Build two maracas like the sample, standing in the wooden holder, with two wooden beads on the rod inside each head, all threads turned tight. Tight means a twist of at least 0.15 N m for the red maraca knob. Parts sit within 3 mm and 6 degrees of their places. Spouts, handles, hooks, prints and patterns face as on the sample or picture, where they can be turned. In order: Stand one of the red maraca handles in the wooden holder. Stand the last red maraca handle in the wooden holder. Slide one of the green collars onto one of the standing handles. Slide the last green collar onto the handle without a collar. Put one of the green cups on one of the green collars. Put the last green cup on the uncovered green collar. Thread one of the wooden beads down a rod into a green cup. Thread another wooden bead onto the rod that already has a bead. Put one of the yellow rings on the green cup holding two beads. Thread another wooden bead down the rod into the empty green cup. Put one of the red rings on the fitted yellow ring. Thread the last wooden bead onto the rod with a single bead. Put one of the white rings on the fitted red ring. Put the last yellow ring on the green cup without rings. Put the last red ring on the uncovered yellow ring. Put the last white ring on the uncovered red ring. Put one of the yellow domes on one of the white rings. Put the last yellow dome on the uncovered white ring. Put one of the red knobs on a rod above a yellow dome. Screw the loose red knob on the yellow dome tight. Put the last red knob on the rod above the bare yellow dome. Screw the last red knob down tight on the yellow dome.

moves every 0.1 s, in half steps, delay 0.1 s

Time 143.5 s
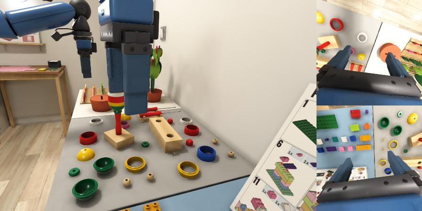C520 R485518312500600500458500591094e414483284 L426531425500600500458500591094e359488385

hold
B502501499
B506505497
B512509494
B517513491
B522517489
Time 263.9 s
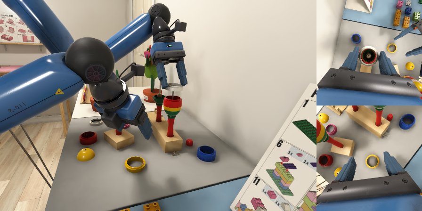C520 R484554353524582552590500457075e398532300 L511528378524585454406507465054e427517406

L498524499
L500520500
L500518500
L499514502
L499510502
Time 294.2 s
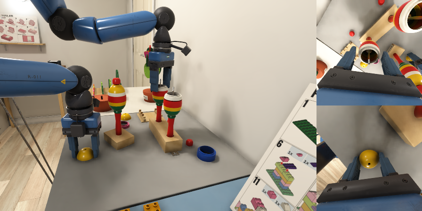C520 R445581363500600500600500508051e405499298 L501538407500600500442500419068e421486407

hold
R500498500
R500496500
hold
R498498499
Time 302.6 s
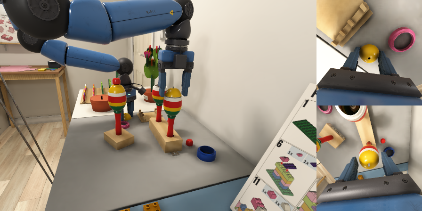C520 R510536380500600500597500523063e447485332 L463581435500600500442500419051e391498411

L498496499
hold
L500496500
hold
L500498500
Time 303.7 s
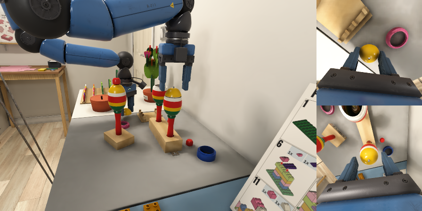C520 R510530380500600500597500523063e447485333 L464573434500600500442500419051e389498411

R487484452 L534404475
R483506433 L539404471
R484532435 L543404469
R488552450502498501500 L547406467
R491564467512490504500 L552412463
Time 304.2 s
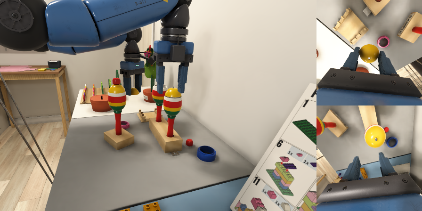C520 R507531366500600500597500523043e441490325 L474546427501600500442501419051e395497411

R495572479524482507500 L556418461
R497576486534476511500 L563428458
R498576489539472515500 L568442455
R498572492539472517500 L571462450
R498568496535474517500 L570480449
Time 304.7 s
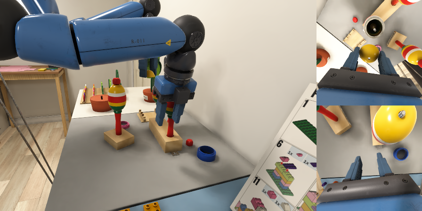C520 R505550361489597523592501540041e438493316 L489528417500600500442500418051e412491410

R500558500525482513500 L552502463
R500544500514490507500 L531518480
R498524499 L512528494
L500530500
R497498501500500500500 L497518501
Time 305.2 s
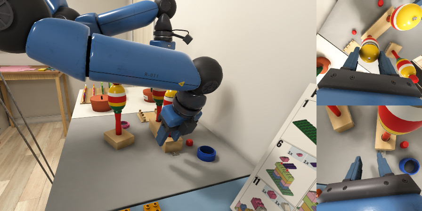C520 R506564360475588540585500553041e446490315 L501529408500600500442500419051e423486407

hold
L498500499
hold
hold
L500502500
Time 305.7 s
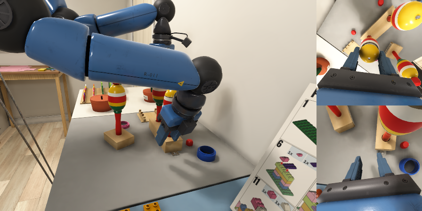C520 R505564360475588540585500553041e446490315 L501532408500600500442500419051e422486407

L500506500
L498506499
L498506499
L500508500
L500508500
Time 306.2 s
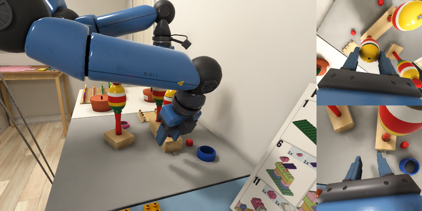C520 R505564360475588540585500553041e446490315 L501533408500600500442500419051e422486407

L500506500
L500506500
L499506502
L497504501
L498502499
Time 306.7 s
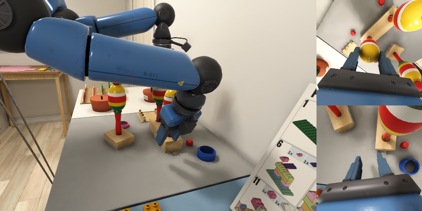C520 R505564360475588540585500553041e446490315 L501535408500600500442500419051e421486407

hold
hold
hold
L500500500500500500512
hold
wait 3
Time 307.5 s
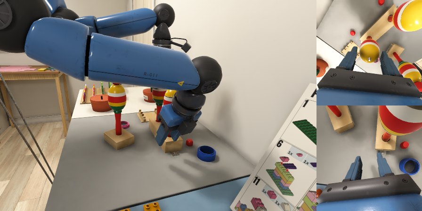C520 R505564360475588540585500553041e446490315 L501536408500600500442500419063e421486407

hold
R506492502 L500488500
R519480504500498500500 L500470500
R533464508500496500500 L496458502
R549448514500492500500 L490458508498500499500
R554436523500488500500 L475462519496500495471
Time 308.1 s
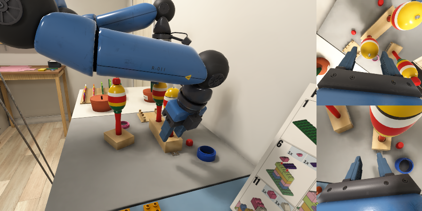C520 R509559361474588539584500554041e450488316 L501530408500600500442500419063e422486407

R553430532500486500500 L456468532491500489500
R545428541500486500500 L438476544486500481500
R536428547500484500500 L427480549483500476500
R527430553500486500500 L424480550481500472500
R522432556500488500500 L424480550479500471500
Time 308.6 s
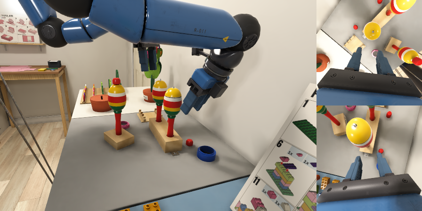C520 R523541371469588536576500565041e466475324 L488522417514598490442500418034e406494411

R516442550500490500500 L426482551479500471500
R510458538 L427484552481500472500
R503476524500498500500 L429484550482500473500
L428482547483500476500
L438484540486500481500
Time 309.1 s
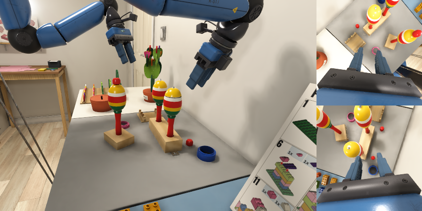C520 R527527383467588533571500570041e473465332 L467517432541587472442500419034e381499410

L454488531492500490500
L472494519
R502500501
hold
L500500500
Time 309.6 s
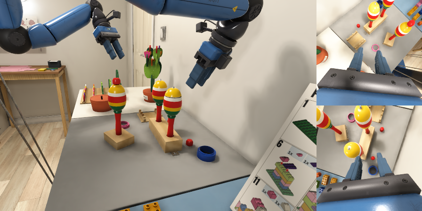C520 R526527383467588533571500570041e473465332 L456514439549580466442500418034e376499407

hold
R498502499 L500502500
R498510499e498514499 L500510500e500510500
R500522500e498528499 L500522500e500524500
R500534500e498538499 L500532500e500536500
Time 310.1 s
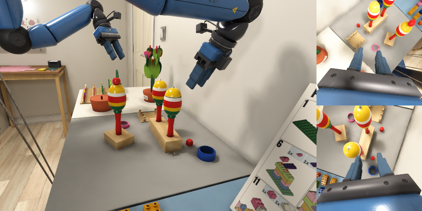C520 R526528383467588533571500570041e473466332 L456515439548581466442500418034e376500408

R502542501e500540500 L500542500e498540499
R500550500e500542500 L500550500e497542498
R500552500e500542500 L500552500e497542498
R500544500e500542500 L500546500e498542499
R500538500e498544499 L498540499e500542500
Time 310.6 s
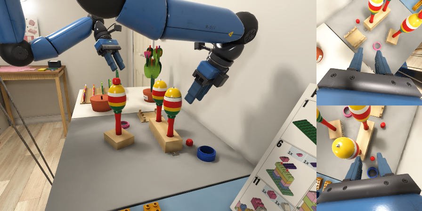C520 R527541383467588533571500570041e473477332 L457528439548581466442500418034e376511407

R500542500e498544499 L498542499e498542499
R500544500e498544499 L500544500e498542499
R500542500e498544499 L500542500e500542500
R500540500e498544499 L500540500e500542500
R500540500e498544499 L500538500e502542501
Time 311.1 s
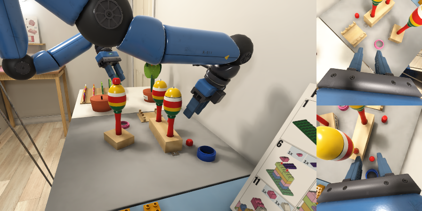C520 R527553383467588533571500570041e473489332 L456540439548581466442500418034e376523407

R500540500e498544499 L500540500e500542500
R500540500e498544499 L500542500e500542500
R500542500e498544499 L500542500e500542500
R500542500e498544499 L500542500e500542500
R500540500e498544499 L500540500e500542500
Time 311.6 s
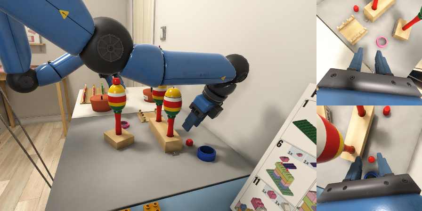C520 R527563383467588533571500570041e473501332 L456550439548581466442500418034e376535407

R500534500e497546498 L500532500e502542501
R498522499e497538498 L498522499e503534502
R500510500 L498510499
hold
hold
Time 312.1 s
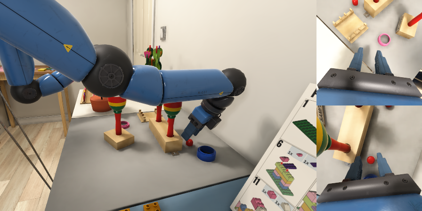C520 R527572383467588533571500570041e473511332 L456559439548581466442500418034e376544408

hold
hold
R500516500
R502530501
R502532501
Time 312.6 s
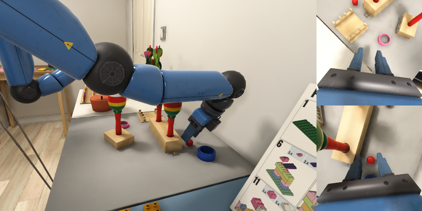C520 R527575383466588533571501570041e474510332 L456559439548581466442500418034e376544408

R502528501
R500518500
hold
hold
R500500500501500498460
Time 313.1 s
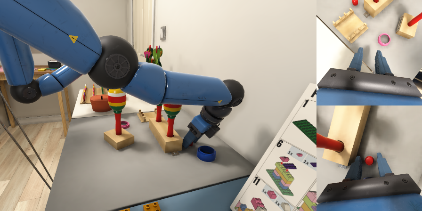C520 R527580383466588533571500570041e476507333 L456559439548581466442500418034e376544408

hold
hold
hold
hold
hold
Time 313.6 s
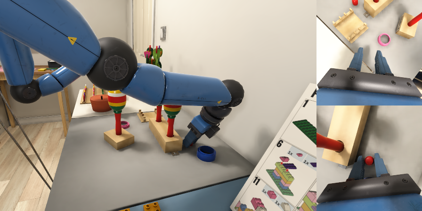C520 R527580383467588534571500570025e475508333 L456559439548581466442500418034e376544408

hold
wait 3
R500496500 L500496500
R500486500e502486501 L500486500e500488500
R498474499e502470501 L500474500e500472500
R498460499e500460500 L500462500e500460500
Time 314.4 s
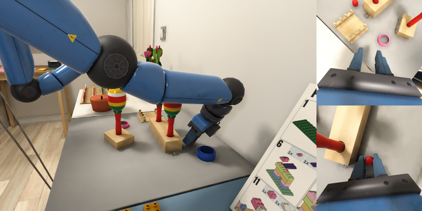C520 R527577383467588534571500570024e475507333 L457557439548581466442500418034e376543408

R498450499e497460501 L498452499e502458501
R498446499e497462501 L498444499e505458503
R498454499e498460499 L500452500e503458502
R500456500e500458500 L502456501e502458501
R500458500e502456501 L500458500e500458500
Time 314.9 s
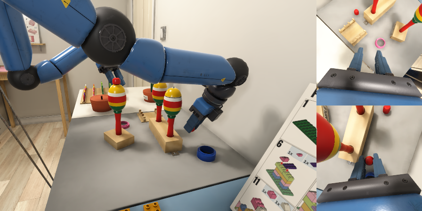C520 R527565383467588534571500570024e475496332 L456545439548581466442500418034e377531408

R500458500e502456501 L500458500e500458500
R498460499e502456501 L500460500e498458499
R498458499e500458500 L500458500e500458500
R500458500e500458500 L498458499e500458500
R500458500e502458501 L500458500e500460500
